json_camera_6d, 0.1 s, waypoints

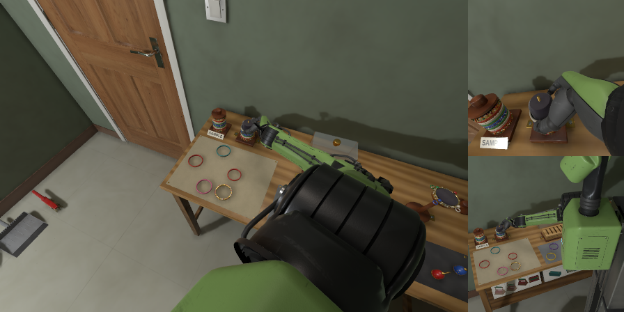R 70 -131 913, -59 8 80, 57 -66 49, 41, tips 16 8 125, 15 85 125, 7 44 68, -10 41 61. Base. Head -46 54. Camera 735, 0 -59 -80
{"arm": {"position": [0.070, -0.131, 0.913], "rotation": [-0.565, -0.747, -0.349, 0.572, -0.660, 0.487], "gripper": 0.041, "thumb": [0.016, 0.008, 0.125], "index": [0.015, 0.085, 0.125], "middle": [0.007, 0.044, 0.068], "ring": [-0.010, 0.041, 0.061]}, "base": [0.000, 0.000, 0.000], "head": [-0.809, 0.934]}

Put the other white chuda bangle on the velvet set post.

{"arm": {"position": [0.070, -0.131, 0.913], "rotation": [-0.561, -0.753, -0.344, 0.582, -0.654, 0.484], "gripper": 0.046, "thumb": [0.016, 0.003, 0.125], "index": [0.015, 0.089, 0.125], "middle": [0.007, 0.044, 0.069], "ring": [-0.010, 0.041, 0.061]}, "base": [0.000, 0.000, 0.000], "head": [-0.793, 0.936]}
